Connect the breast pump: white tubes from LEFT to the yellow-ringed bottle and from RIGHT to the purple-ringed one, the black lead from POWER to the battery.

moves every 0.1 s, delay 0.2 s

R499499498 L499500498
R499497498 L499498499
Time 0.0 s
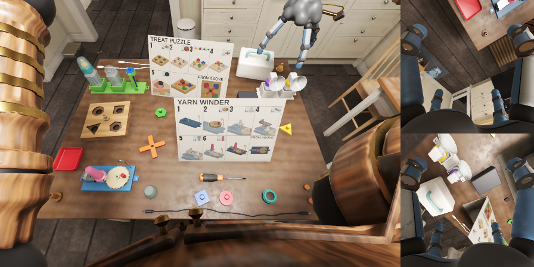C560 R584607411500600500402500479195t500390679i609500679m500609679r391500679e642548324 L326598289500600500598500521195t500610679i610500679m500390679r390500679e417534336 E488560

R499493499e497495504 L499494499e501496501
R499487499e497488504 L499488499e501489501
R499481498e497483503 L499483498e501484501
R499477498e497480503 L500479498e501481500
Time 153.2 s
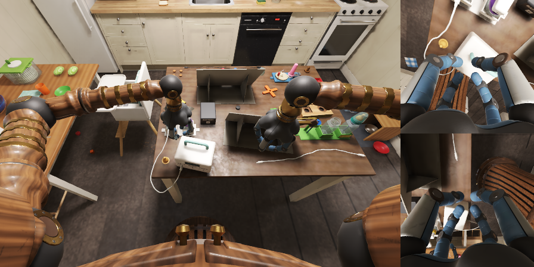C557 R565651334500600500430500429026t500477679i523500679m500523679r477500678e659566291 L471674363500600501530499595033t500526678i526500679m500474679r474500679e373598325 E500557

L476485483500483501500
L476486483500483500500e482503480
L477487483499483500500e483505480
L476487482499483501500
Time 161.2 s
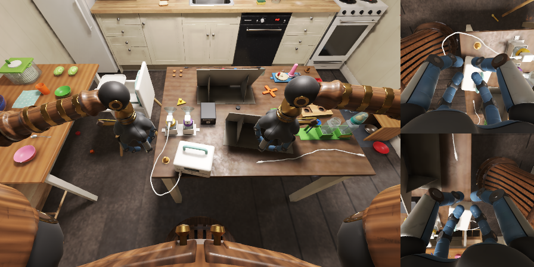C557 R565651334500600500430500429026t500477679i523500679m500523679r477500678e660566292 L437657335501600500430501572032t500526679i526500679m500474679r474500679e342593290 E500557

hold
L499499498
L500499499
hold
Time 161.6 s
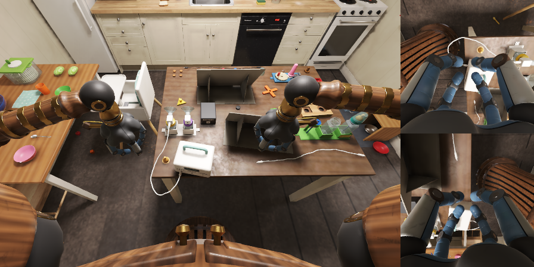C557 R565651334500600500430500429026t500477679i523500679m500523679r477500678e660567292 L430653331501600499430501571032t500526679i526500679m500474679r474500679e338590283 E500557

hold
B500497500
B500492500
B501485500
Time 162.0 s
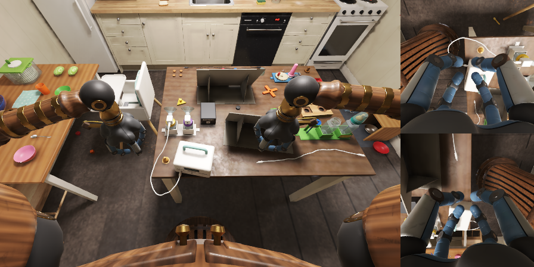C557 R565651334500600500430500429026t500477679i523500679m500523679r477500678e660566292 L430653331501600499430501571032t500526679i526500679m500474679r474500679e338590283 E500557

B501479500
B501473500
B501468500
B501463501
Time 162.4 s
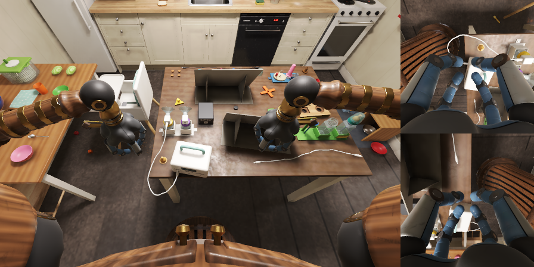C557 R566651334500600500430500429026t500477679i523500679m500523679r477500678e661566292 L431653331501600499430501571032t500526679i526500679m500474679r474500679e340590283 E500557

B501458501
B502454501
B502450500
B502446500
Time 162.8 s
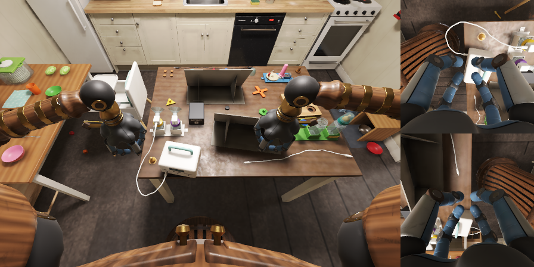C557 R565651334500600500429500429026t500477679i523500679m500523679r477500678e660566292 L430653331501600499430501571032t500526679i526500679m500474679r474500679e339590283 E500557

B502443501
B502440501
B502437501
B502436501
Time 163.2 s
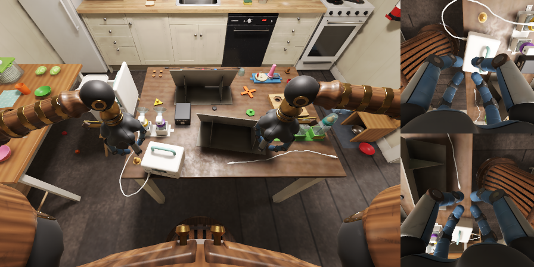C557 R565651334500600500430500429026t500477679i523500679m500523679r477500678e660566292 L430653331501600499430501571032t500526679i526500679m500474679r474500679e338590283 E500557

B502435501
B502434500
B502434500
B502435501
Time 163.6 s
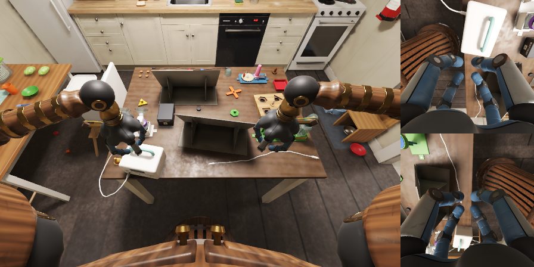C557 R565651334500600500430500429026t500477679i523500679m500523679r477500678e660566292 L430653331501600499430501571032t500526679i526500679m500474679r474500679e338590283 E500557

B502436501
B502437501
B502439501
B502442501
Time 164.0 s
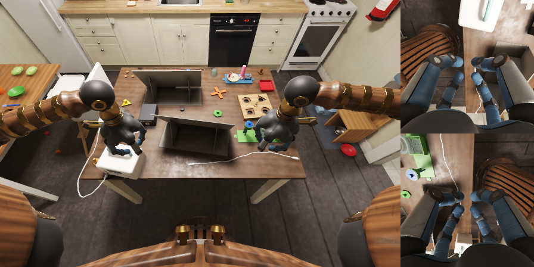C557 R565651334500600500430500429026t500477679i523500679m500523679r477500678e659566292 L430653331500600499430501571032t500526679i526500679m500474679r474500679e338590283 E500557

B502445500
B502449500
B502453501
B502458501
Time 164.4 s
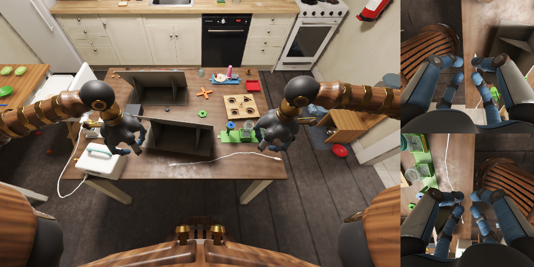C557 R565651334500600500430500429026t500477679i523500679m500523679r477500678e659566292 L430653331500600499430501571032t500526679i526500679m500474679r474500679e337590283 E500557

B501463500
B501468500
B501473500
B501478500
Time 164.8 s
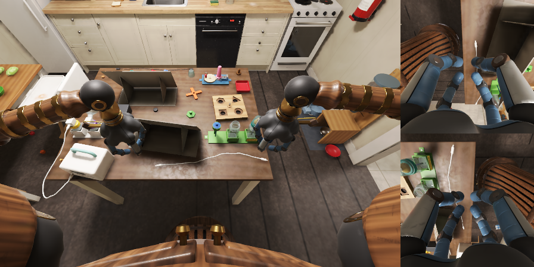C557 R565651334500600500430500429026t500477679i523500679m500523679r477500678e659566292 L430653331500600499430501571032t500526679i526500679m500474679r474500679e337590283 E500557

B500484500
B500490501
hold
hold
